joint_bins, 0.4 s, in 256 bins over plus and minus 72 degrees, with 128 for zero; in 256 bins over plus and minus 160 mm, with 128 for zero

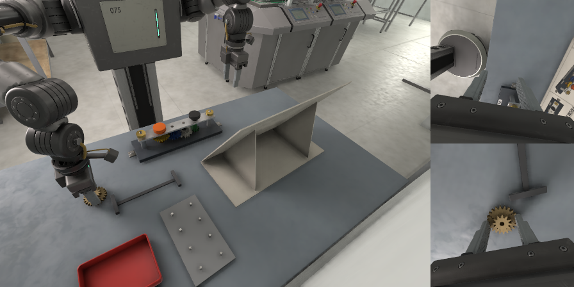R joints 106 31 -125 84 -65 16 -127, 589 -312 873, 0 1 -100, 100 -1 0, 48. L joints 126 38 -116 132 -69 19 91, 412 252 992, 0 0 -100, 100 0 0, 56. Torso joints 681. Base. Camera 1010 -214 1401, -57 40 -71, 52 85 6

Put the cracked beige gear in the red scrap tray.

127 128 128 128 128 127 127 52 128 128 128 128 128 128 128 129 128 128 128 128
